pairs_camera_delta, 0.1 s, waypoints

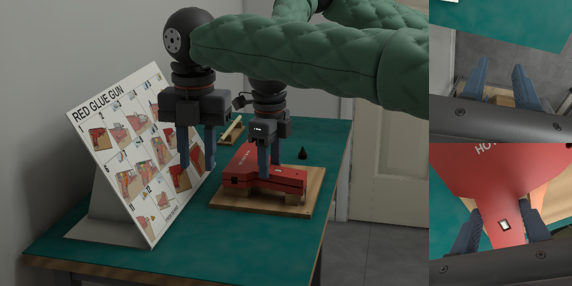R 120 53 1289, 4 94 35, 50 -32 80, 48. L -29 30 990, 3 93 36, 96 7 -28, 32. Base. Camera 594, -3 -93 -36

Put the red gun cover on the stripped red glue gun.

R: position x=+0 y=+3 z=+2 rotation rx=+0.2 ry=+0.1 rz=+0.9 grip=-11 | L: position x=+0 y=+0 z=+0 rotation rx=+0.2 ry=+0.8 rz=+0.1 | base forward=+0 left=+0 turn_left=+0.0
